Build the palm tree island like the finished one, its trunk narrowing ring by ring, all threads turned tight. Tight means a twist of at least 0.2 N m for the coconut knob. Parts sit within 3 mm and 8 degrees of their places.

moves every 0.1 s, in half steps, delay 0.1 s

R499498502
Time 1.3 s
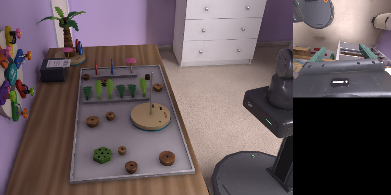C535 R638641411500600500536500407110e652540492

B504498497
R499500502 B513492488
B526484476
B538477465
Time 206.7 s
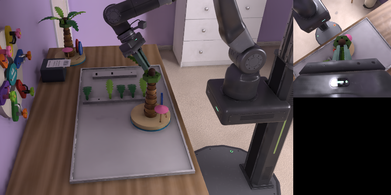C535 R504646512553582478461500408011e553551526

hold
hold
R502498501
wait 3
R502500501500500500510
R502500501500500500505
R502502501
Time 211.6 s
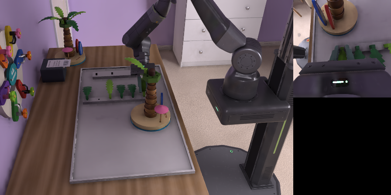C535 R502697546507576435401500488022e533569560

hold
R501498498500500500478
R501500498
hold
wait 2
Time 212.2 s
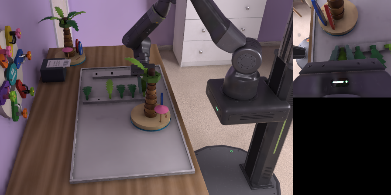C535 R502698546508576435401500488022e532569560

hold
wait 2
R502474501
R502448501
R504430502
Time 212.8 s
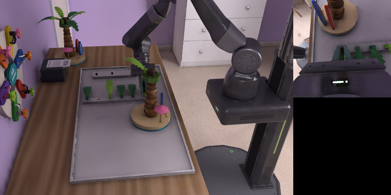C535 R501696546508576435401500488011e533568560

R502426501500502500500
R499412497501518498500
R500396491503534499500
R506384476504548500500
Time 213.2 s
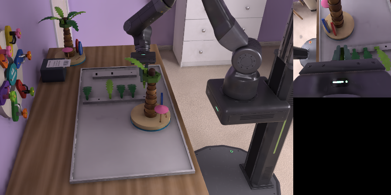C535 R501680546504576436400500494011e545558557

R510380460504558500500
R516386443505566498500
R523398431505568498500
R526418419505564498500
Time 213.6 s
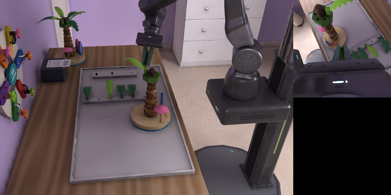C535 R503656539479579442406500534011e574541546

R530436416504558497500
R529456418502548496500
R527476426501538498500
R520498445501528498500
